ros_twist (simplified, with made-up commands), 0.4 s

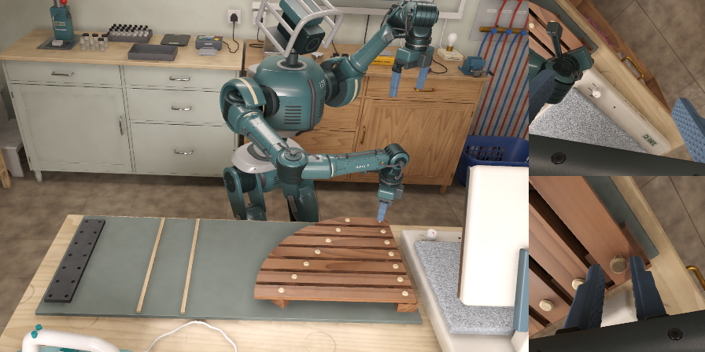R 499 17 86, 0 0 -100, -54 84 0, 25. L 414 117 451, 1 0 -100, 0 100 0, 110. Base. Camera 1175 -984 952, -66 52 -55, 59 81 5

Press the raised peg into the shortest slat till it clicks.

right_twist: {linear: {x: 0.015, y: -0.026, z: -0.018}, angular: {x: 0.00, y: 0.00, z: 0.00}}
right_gripper: {position: 0.025}
left_twist: {linear: {x: 0.000, y: 0.000, z: 0.000}, angular: {x: 0.00, y: 0.00, z: 0.00}}
left_gripper: {position: 0.110}
cmd_vel: {linear: {x: 0.000, y: 0.000}, angular: {z: 0.000}}
